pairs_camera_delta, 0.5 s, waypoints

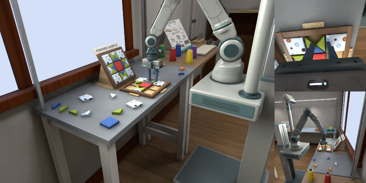R 92 -73 1177, 5 91 41, 83 19 -52, 35. Base. Camera 1300, -4 -91 -41

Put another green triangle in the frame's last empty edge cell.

position x=-28 y=-6 z=-56 rotation rx=-1.5 ry=-21.7 rz=-9.9 grip=+8
